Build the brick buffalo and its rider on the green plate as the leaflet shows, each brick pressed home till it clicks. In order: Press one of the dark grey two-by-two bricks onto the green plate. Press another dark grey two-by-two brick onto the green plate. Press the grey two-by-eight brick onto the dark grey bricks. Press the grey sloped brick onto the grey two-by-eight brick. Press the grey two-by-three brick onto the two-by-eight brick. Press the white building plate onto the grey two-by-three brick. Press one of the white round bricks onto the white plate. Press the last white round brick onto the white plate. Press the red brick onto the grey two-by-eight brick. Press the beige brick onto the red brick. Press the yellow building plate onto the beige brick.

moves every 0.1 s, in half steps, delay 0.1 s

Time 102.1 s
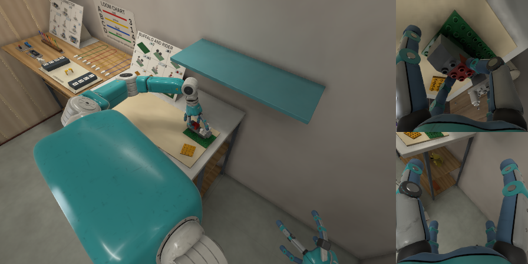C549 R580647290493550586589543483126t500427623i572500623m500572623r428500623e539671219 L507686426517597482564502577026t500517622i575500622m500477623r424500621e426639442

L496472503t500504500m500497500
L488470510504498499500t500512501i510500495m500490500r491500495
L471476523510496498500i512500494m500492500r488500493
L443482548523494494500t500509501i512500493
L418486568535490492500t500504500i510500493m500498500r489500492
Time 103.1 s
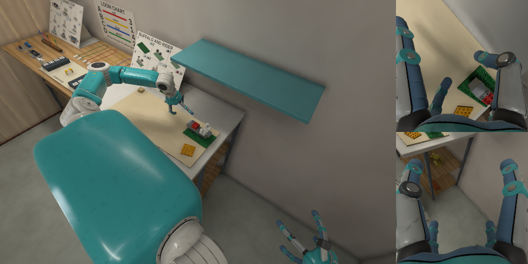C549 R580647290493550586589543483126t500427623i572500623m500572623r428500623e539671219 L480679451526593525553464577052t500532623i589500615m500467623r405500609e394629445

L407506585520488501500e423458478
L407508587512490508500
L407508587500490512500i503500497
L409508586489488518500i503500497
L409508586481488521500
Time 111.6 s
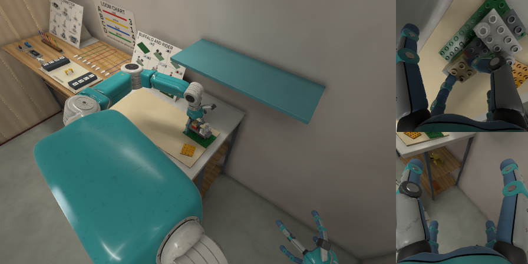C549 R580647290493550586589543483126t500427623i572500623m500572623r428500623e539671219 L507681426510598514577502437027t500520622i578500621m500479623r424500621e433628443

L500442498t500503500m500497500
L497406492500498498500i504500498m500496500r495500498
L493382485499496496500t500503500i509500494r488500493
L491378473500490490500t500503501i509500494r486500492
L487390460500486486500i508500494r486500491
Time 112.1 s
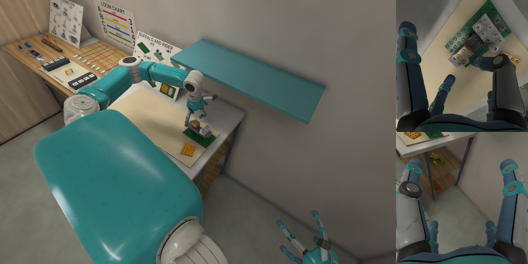C549 R580647290493550586589543483126t500427623i572500623m500572623r428500623e539671219 L506663424511598514578500438036t500524622i582500619m500475623r420500620e434619444

L484420450499484482500i510500493m500499500r489500493
L482454442497482482500i509500493r493500495
L482494438494478491500r496500497
L481526436490476502500
L484564438488478512500i502500498r499500499
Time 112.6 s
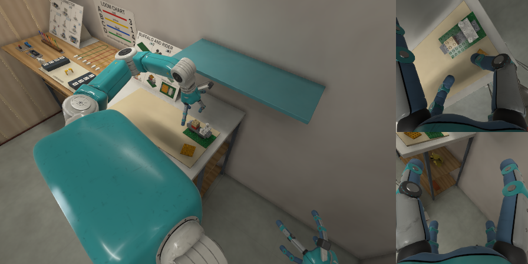C549 R580647290493550586589543483126t500427623i572500623m500572623r428500623e539671219 L503646411522596516587488451039t500526623i595500610m500474623r405500610e434611444

L486592441487478520500i503500497
L488612453489482520500
L492618465495486517500r499500499
L494616477498492511500i502500498
L496608487499494504500r498500498
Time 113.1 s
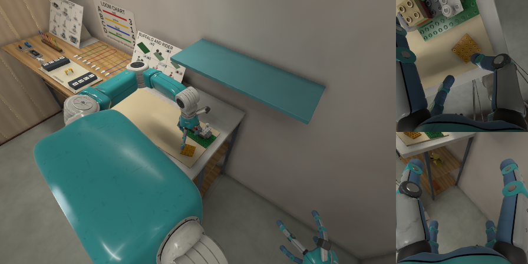C549 R580647290493550586589543483126t500427623i572500623m500572623r428500623e539671219 L499671397505599509595498469040t500526623i594500610m500473623r405500610e442626440

L497584494498498502500
L497558496
L500530498500500500500
Li502500498
L498498500
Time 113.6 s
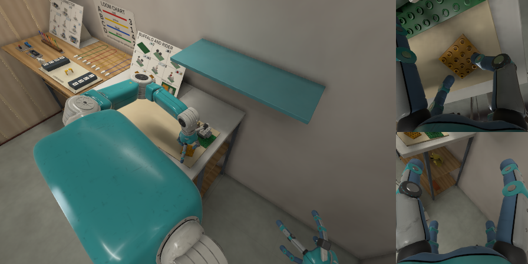C549 R580647290493550586589543483126t500427623i572500623m500572623r428500623e539671219 L498691395502600508596500471040t500526623i593500611m500473623r405500610e442637437

hold
Li502500498
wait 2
L500500500t500495500i504500496m500505500
L498502502498502500500
L498504500t500495500
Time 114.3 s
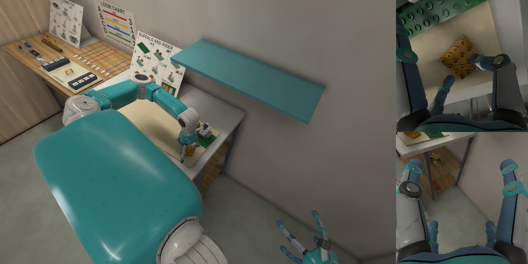C549 R580647290493550586589543483126t500427623i572500623m500572623r428500623e539671219 L498692395502600508596500471036t500524623i592500612m500475623r405500610e441637437

L498504500t500495500m500505500
L500504500t500496500m500505500
L500504500t500499500m500501500r499500499
L500504498t500493497i503500498m500511496
L500504498t500499500i504500496m500502500
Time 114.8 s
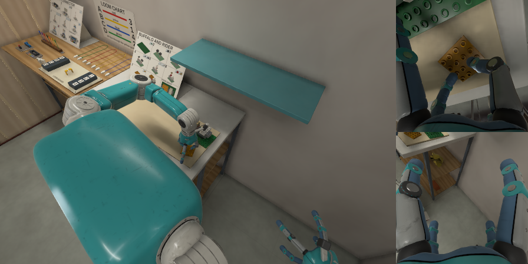C549 R580647290493550586589543483126t500427623i572500623m500572623r428500623e539671219 L498693395502600507595500470025t500519623i592500612m500481623r405500610e441638437

L500504500t500494498i503500498m500508497r499500499
L498506500t500491496i499500501m500513494r501500501
L498512500t500502501i502500499m500498501r497500497
L500514498r497500497
L500510498r497500497
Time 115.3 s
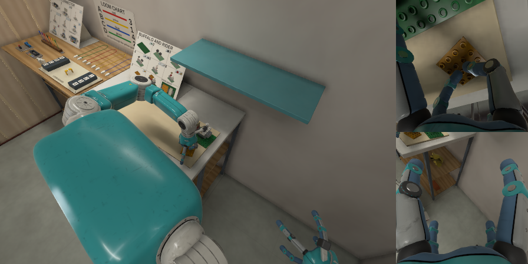C549 R580647290493550586589543483126t500427623i572500623m500572623r428500623e539671219 L498696395502600507595500470009t500512621i595500610m500490620r406500611e440639437

Lr497500497
Li502500498r498500498
Lm500498501
Lt500497501m500502501
Lt500496501i501500499m500503501
Lm500504501
Lt500497500m500503500
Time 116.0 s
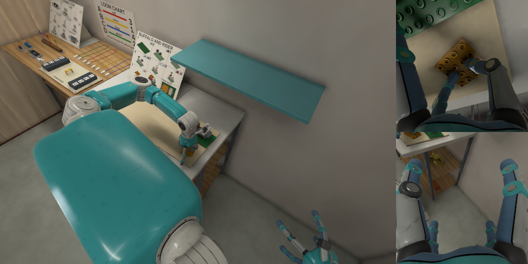C549 R580647290493550586589543483126t500427623i572500623m500572623r428500623e539671219 L498697395502600507595500470016t500514623i595500610m500485623r407500611e440640437

Lt500494497m500508496r498500498
Lt500489494i499500501m500515492r501500500
Lt500487492i496500503m500518489r503500503
Lt500489494i494500505r504500503
L500496500i494500505r504500503
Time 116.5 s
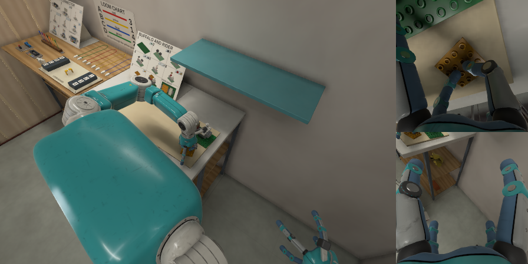C549 R580647290493550586589543483126t500427623i572500623m500572623r428500623e539671219 L498697395502600507595500470008t500510622i593500611m500489622r409500613e440640437

L500486500i495500504r504500503
L500474500t500491495i496500503m500514492r505500503
L500462498t500494497i497500502m500509495
L500460498t500495498m500507497r501500501
L500472500i499500500r502500501
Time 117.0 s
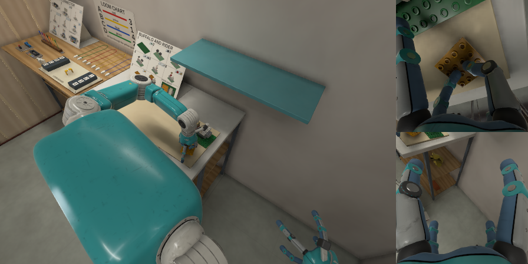C549 R580647290493550586589543483126t500427623i572500623m500572623r428500623e539671219 L498694395502600507595500470008t500510622i587500616m500489622r415500617e441638437

hold
Li499500500r501500500
Li497500502r501500500
L498494498t500496498i496500502r501500500
L498470500r502500501
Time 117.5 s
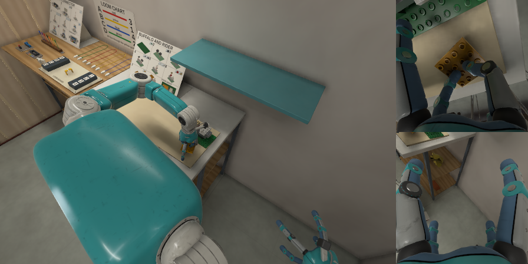C549 R580647290493550586589543483126t500427623i572500623m500572623r428500623e539671219 L498689395502600507595500470008t500510623i584500618m500489623r418500619e441636438

L500440502500500498500i499500500m500506497r501500500
L503406508499502496500r499500500
L502384514501506494500i502500499
L504376526502510489500r498500499
L508380537506516485500
